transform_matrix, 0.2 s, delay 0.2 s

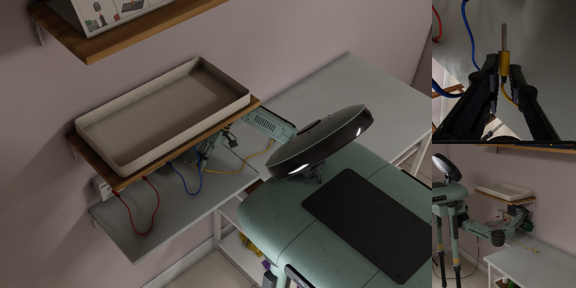R 674 -84 71, 0 63 -77, 29 -74 -61, 13. Base. Camera -290 664 1412, 53 -45 -71, -65 -76 0
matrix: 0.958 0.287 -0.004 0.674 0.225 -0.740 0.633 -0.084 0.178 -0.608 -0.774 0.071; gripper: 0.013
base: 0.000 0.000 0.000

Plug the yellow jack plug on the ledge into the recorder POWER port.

matrix: 0.982 0.017 0.189 0.689 -0.124 -0.700 0.703 -0.064 0.145 -0.714 -0.685 0.081; gripper: 0.000
